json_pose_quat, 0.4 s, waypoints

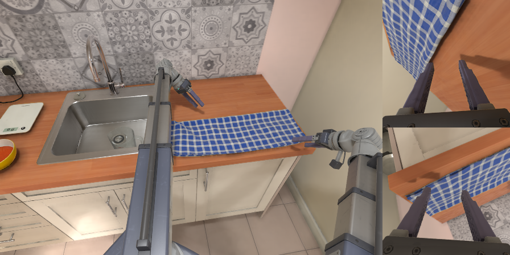R 728 7 980, 29 60 -74, -47 77 43, 55. L 678 485 980, 25 -62 -74, 16 78 -60, 44. Camera 26 49 1620, 56 41 -72, 59 -81 0
{"right": {"position": [0.728, 0.007, 0.980], "rotation": [0.220, -0.190, 0.914, 0.283], "gripper": 0.055}, "left": {"position": [0.678, 0.485, 0.980], "rotation": [0.145, 0.034, 0.933, -0.327], "gripper": 0.044}}

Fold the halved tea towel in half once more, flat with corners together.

{"right": {"position": [0.703, -0.008, 0.979], "rotation": [0.217, -0.241, 0.901, 0.288]}, "left": {"position": [0.689, 0.474, 0.979], "rotation": [0.145, 0.000, 0.934, -0.327]}}
